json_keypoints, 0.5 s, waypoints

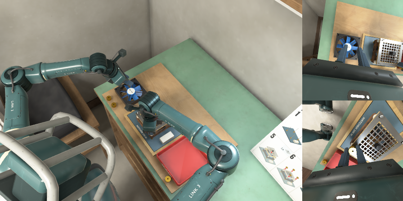R 426 -10 910, 0 0 -100, 90 43 0, 22. L 563 188 957, 44 -24 -87, -47 -88 0, 31. Base. Camera 39 -272 1854, 45 30 -84, 51 -86 -3
{"right": {"points": [425.9, -11.0, 1029.7, 406.9, -19.5, 909.7, 444.4, -1.5, 909.7]}, "left": {"points": [509.7, 216.2, 1060.9, 550.9, 165.2, 957.2, 574.5, 210.0, 956.9]}, "base": [0.0, 0.0, 0.000]}

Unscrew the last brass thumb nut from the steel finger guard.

{"right": {"points": [427.1, -11.8, 1029.4, 428.0, -30.7, 909.5, 425.2, 6.8, 909.4]}, "left": {"points": [509.6, 215.8, 1060.8, 550.7, 165.0, 957.0, 574.4, 209.8, 956.8]}, "base": [-0.5, -0.2, 0.000]}
